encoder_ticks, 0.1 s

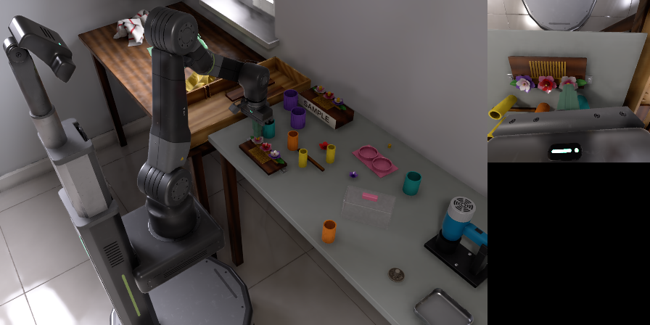R joints -21 24 103 0 53 15, 444 76 66, 0 0 -100, -10 99 0, 0. Torso joints 351. Base. Camera -240 -916 1068, 39 62 -69, 82 -57 -5
1812,2318,3222,2046,2652,2219,0,351,0,0,2048

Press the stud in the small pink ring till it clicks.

1811,2325,3226,2046,2640,2219,0,351,0,0,2048
